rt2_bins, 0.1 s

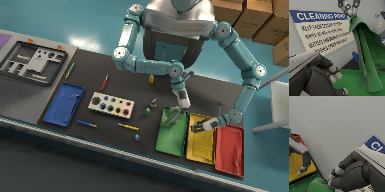R 532 126 262, 21 14 -97, 87 43 25, 0, tips 15 40 125, 22 50 125, 3 47 126. L 554 241 108, 4 -58 -81, -74 53 -42, 25, tips 16 -28 124, 21 -66 125, 4 -69 125. Base. Camera 805 -18 1003, -38 -8 -92, -24 97 2

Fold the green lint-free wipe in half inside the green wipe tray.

0 128 128 128 128 128 128 255 128 128 128 128 128 128 128 128 128 126 126 129 121 135 138 202 128 128 128 128 128 128 128 128 128 128 128 128
